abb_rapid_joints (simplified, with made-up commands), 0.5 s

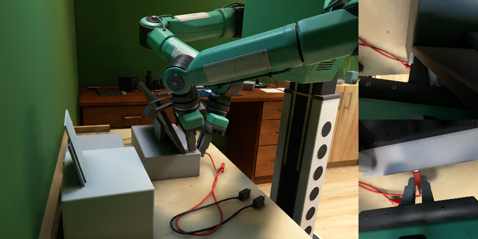R joints 82 5 -111 102 -118 80 -59, 486 62 39, 29 -9 -95, -29 -96 1, 12. L joints 87 31 -107 90 -71 74 36, 553 110 86, -31 -17 -94, -26 -93 25, 0. Torso joints 683. Camera 988 693 372, -53 -80 -28, -84 55 4
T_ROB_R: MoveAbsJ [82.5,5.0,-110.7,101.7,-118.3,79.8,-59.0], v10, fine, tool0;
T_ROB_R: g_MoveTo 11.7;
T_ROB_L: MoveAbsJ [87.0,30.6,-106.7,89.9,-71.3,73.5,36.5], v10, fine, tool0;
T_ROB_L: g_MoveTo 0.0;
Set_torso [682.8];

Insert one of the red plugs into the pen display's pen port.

T_ROB_R: MoveAbsJ [82.7,5.5,-110.8,100.3,-118.5,79.1,-60.5], v20, fine, tool0;
T_ROB_R: g_MoveTo 0.0;
T_ROB_L: MoveAbsJ [86.4,30.3,-106.9,89.3,-71.3,73.4,36.1], v10, fine, tool0;
